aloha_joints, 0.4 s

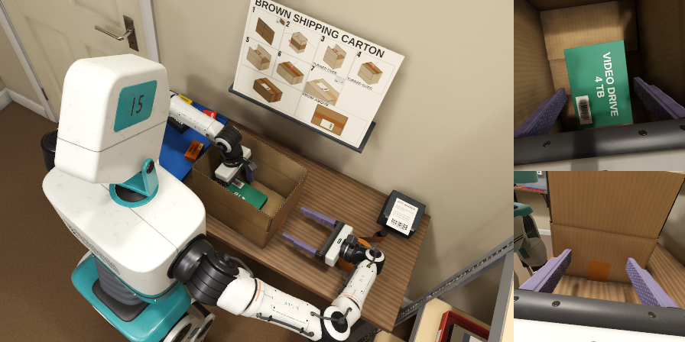R joints 37 58 -56 65 -32 87 -112, 424 -257 91, -7 97 -24, 100 7 0, 100. L joints 77 16 -91 98 -103 75 -2, 406 -42 66, 2 -21 -98, -100 -9 0, 122. Torso joints 384. Base. Camera -166 -428 1293, 46 27 -84, 62 -78 9
[1.344, 0.275, -1.595, 1.717, -1.794, 1.310, -0.034, 0.95, 0.648, 1.016, -0.970, 1.129, -0.557, 1.515, -1.952, 0.78, 0.384, 0.000, 0.000, 0.000]

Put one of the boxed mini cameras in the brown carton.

[1.551, 0.265, -1.416, 1.745, -1.562, 1.515, -0.005, 0.95, 0.648, 1.016, -0.970, 1.129, -0.557, 1.515, -1.952, 0.78, 0.384, 0.000, 0.000, 0.000]
